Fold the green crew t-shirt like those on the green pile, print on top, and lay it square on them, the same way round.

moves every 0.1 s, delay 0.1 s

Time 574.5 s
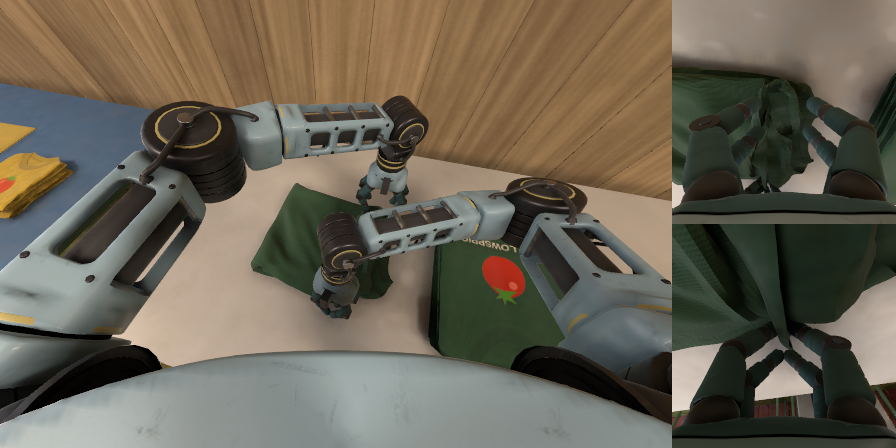C558 R499628280494598479589496455003t519491632i519510633m481507632r481493632e577571302 L528612339500600500596500474046t519531631i519469631m481469631r481531631e459545306 E500558

Rt500504498i500494497m500496498r500503498
Rt500515493i500477488m500480488r500520488
Rt500525486i500463475m500466474r500534475
Rt500531480i500455463m500459463r500542464
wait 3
R503495500
R507490500
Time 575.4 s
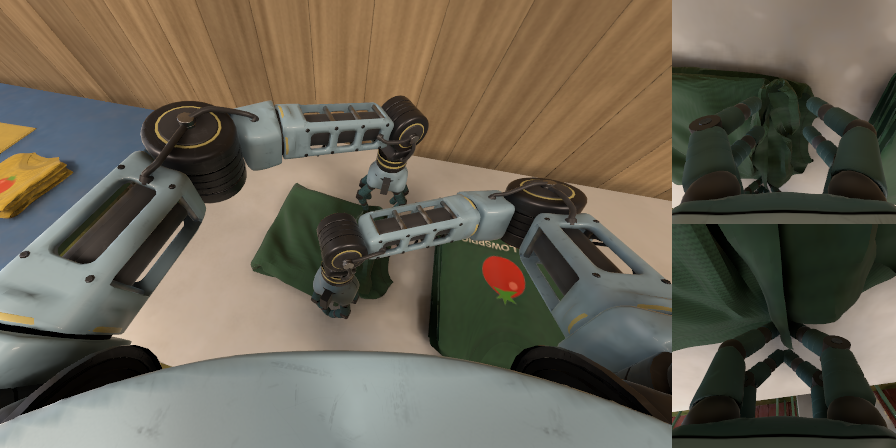C558 R499628280494598479589496455001t519492631i519509632m481504631r481495631e577571302 L528612339500600500596500474046t519531631i519469631m481469631r481531631e459545306 E500558

R510487500
R512487499500498500500
R514490500501497500500
R515493501502495500500
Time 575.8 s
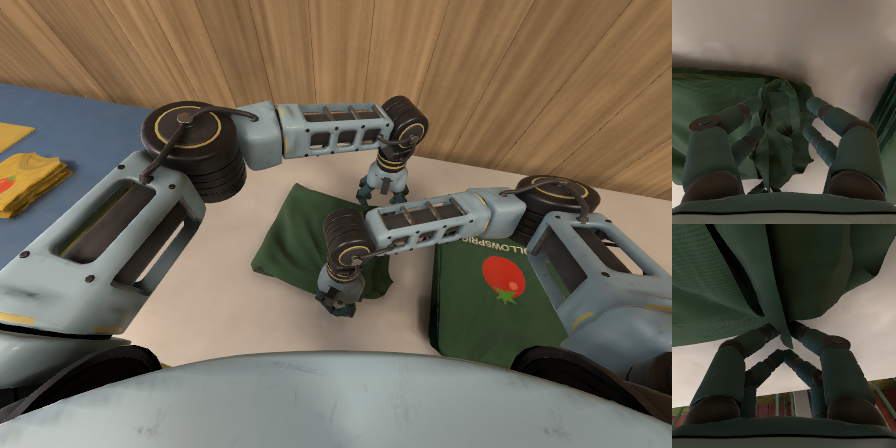C558 R502624281494598479590496456001t519492631i519509632m481504631r481495631e581568301 L528612339500600500596500474046t519531631i519469631m481469631r481531631e459545306 E500558

R517496501503494500500
R518497501503493500500
R518497501502493500500
R517498501502495500500
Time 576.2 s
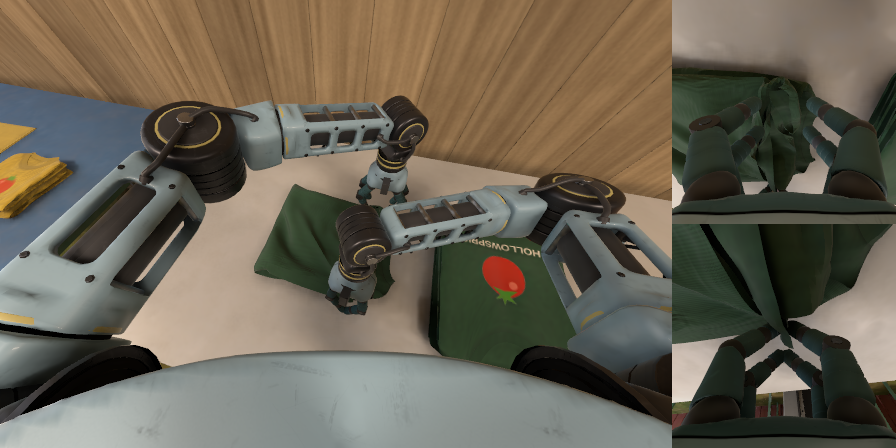C558 R507623281495598482592498461001t519492631i519509632m481504631r481495631e586567300 L528612339500600500596500474046t519531631i519469631m481469631r481531631e459545306 E500558

R517501500501497499500
R516503500
R512503500
hold
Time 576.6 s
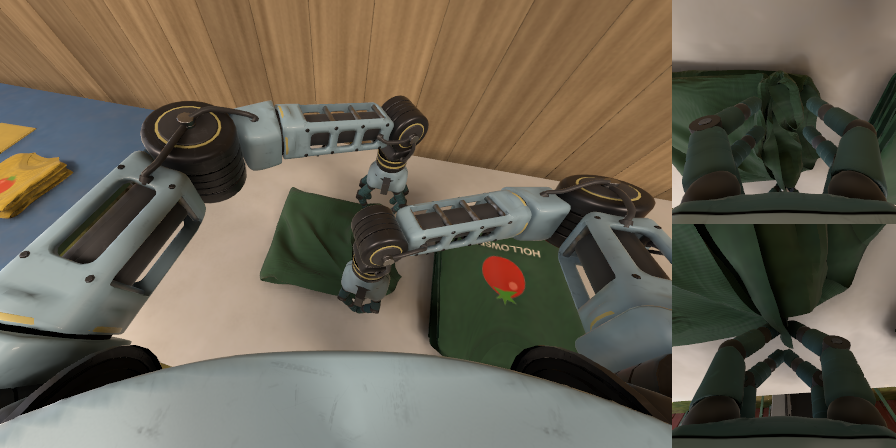C558 R513623282496598483594498465001t519492631i519509632m481504631r481495631e591565298 L528612339500600500596500474046t519531631i519469631m481469631r481531631e459545306 E500558

R501500499500500500500
R499500499
hold
hold
hold
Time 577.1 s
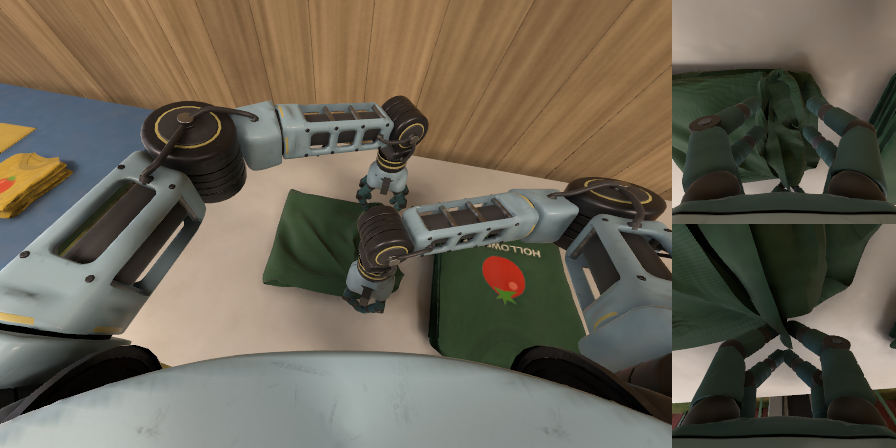C558 R515623282496598483594498465001t519492631i519509632m481504631r481495631e593565297 L528612339500600500596500474046t519531631i519469631m481469631r481531631e459545306 E500558

L499503499t500512500i500488500m500487500r500513500
L499508499500499500500t500520500i500480500m500480500r500520500
L499511500
L500512500m500489500
L500512500500499500500t500503500
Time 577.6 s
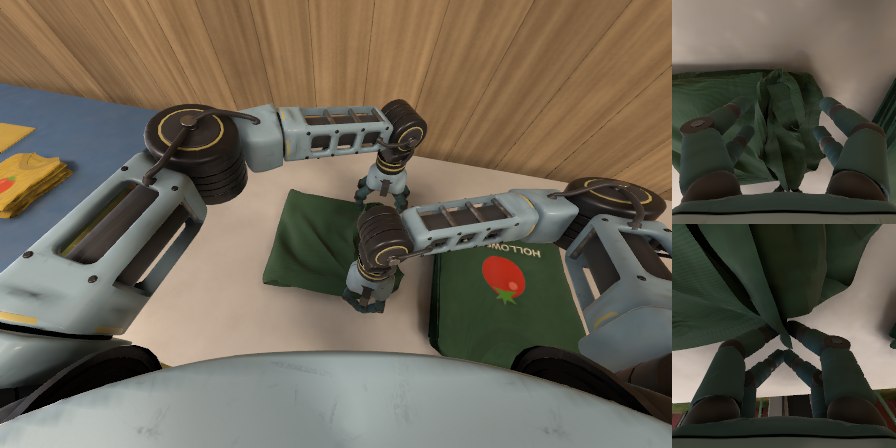C558 R515623282496598483594498465001t519492631i519509632m481504631r481495631e593565297 L528614339500600500597500474077t519548631i519454631m481454631r481546632e459547306 E500558

L500512500
L499512500
L499512500500499500500
L499512500
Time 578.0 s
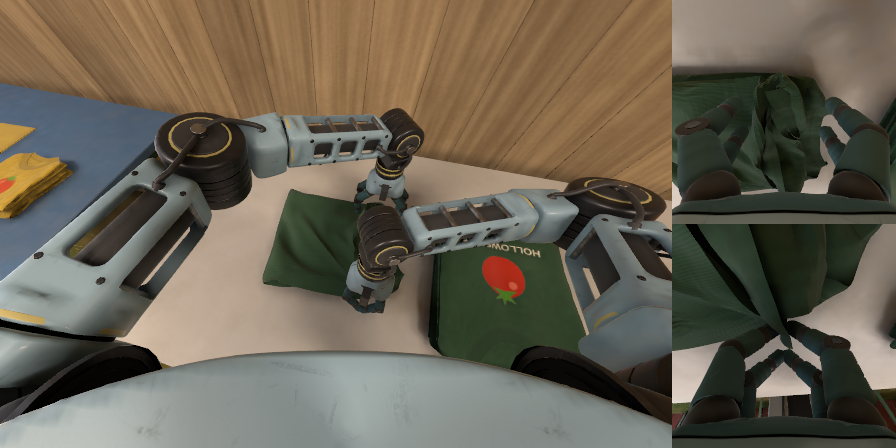C558 R515623282496598483594498465001t519492631i519509632m481504631r481495631e593565297 L528618339500600500597500475085t519551631i519450631m481450631r481550631e460549306 E500558

L500511500501498499500
L500508499
hold
L499501499500500500500
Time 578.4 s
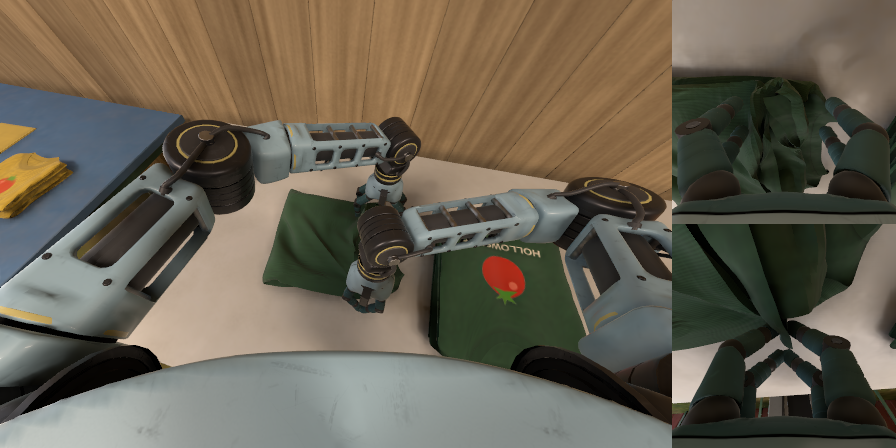C558 R515623282496598483594498465001t519492631i519509632m481504631r481495631e593565297 L528622339500600500597500477085t519551631i519450631m481450631r481550631e461551306 E500558

hold
L499499499
hold
hold
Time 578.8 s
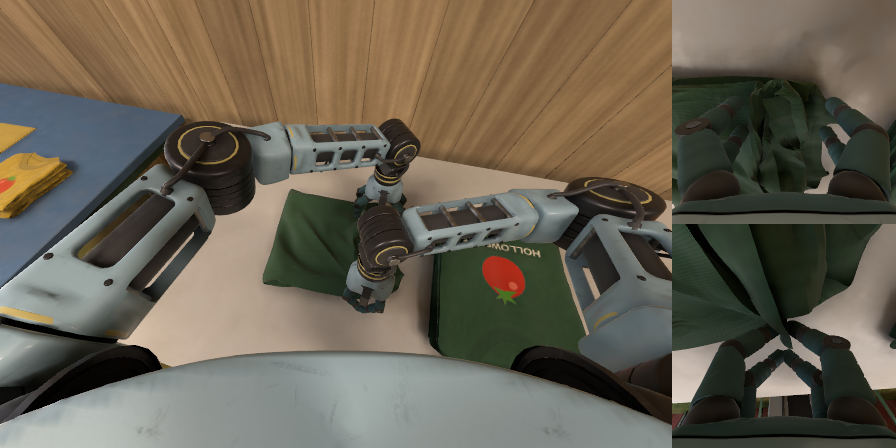C558 R515623282496598483594498465001t519492631i519509632m481504631r481495631e593565297 L528623339500600500597500477085t519551631i519450631m481450631r481550631e461551306 E500558

L499500499
L499502499
L499504499
L499505499
L499504499
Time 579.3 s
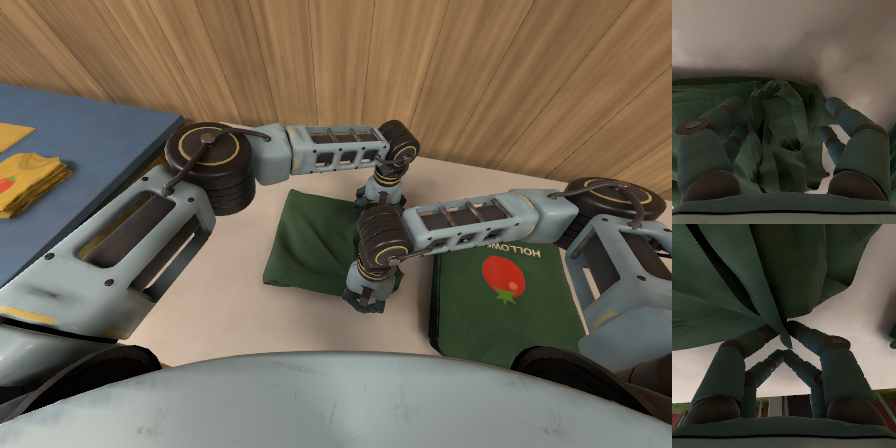C558 R515623282496598483594498465001t519492631i519509632m481504631r481495631e593565297 L528623339500600500597500477085t519551631i519450631m481450631r481550631e461551306 E500558

L499504499
L499504499
L499504499
L499504499
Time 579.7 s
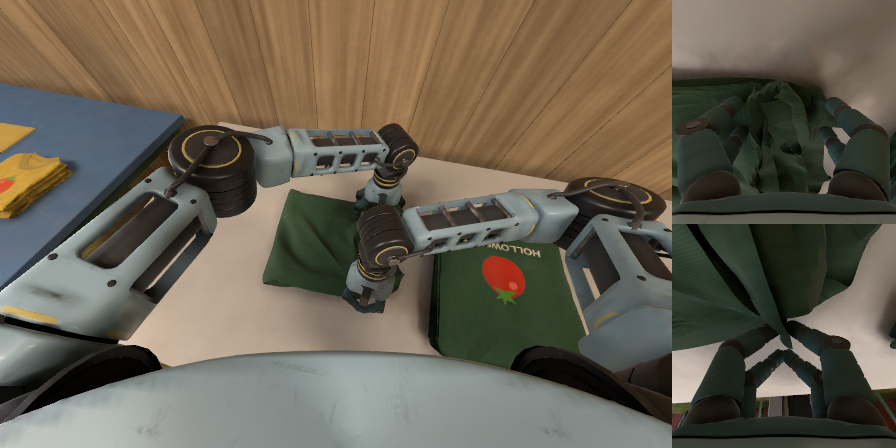C558 R515623282496598483594498465001t519492631i519509632m481504631r481495631e593565297 L528625339500600500597500477085t519551631i519450631m481450631r481550631e461552306 E500558

L499502499
hold
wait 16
R498500499 B500499500
R496500500 B499497500
